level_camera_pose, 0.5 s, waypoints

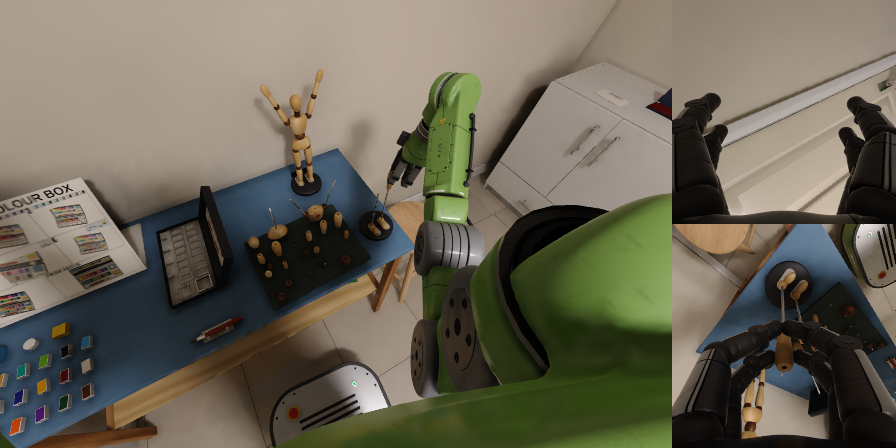R 169 543 519, -25 97 5, -27 -2 -96, 0, tips 18 -8 144, 18 5 142, -18 15 146, -18 -16 146. L -600 -159 8, -89 45 -7, 46 86 -22, 125, tips 18 70 147, 18 -70 146, -18 -70 147, -18 70 147. Base. Head -23 56. Camera 1512, 0 83 56, 100 0 0
R542636380475597505473498404000t500500500i500500500m500500500r500500500 L350460252411545493546586478125t500500500i500500500m500500500r500500500 B500500500 E500500

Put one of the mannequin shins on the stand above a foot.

R542648380475597506473499404000t500503499i500495497m500484494r500516493 L350460252411546493546586478124
